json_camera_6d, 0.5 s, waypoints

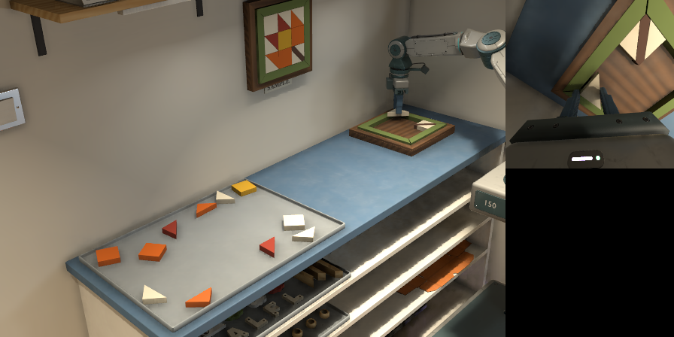R 523 -219 2318, 5 89 45, -3 45 -89, 38. Base. Camera 918, -5 -90 -44
{"arm": {"position": [0.523, -0.219, 2.318], "rotation": [0.998, -0.030, -0.048, -0.029, 0.447, -0.894], "gripper": 0.038}, "base": [0.000, 0.000, 0.000]}

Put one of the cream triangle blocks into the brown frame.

{"arm": {"position": [0.525, -0.209, 2.326], "rotation": [0.998, -0.024, -0.050, -0.034, 0.448, -0.894], "gripper": 0.034}, "base": [0.000, 0.000, 0.000]}
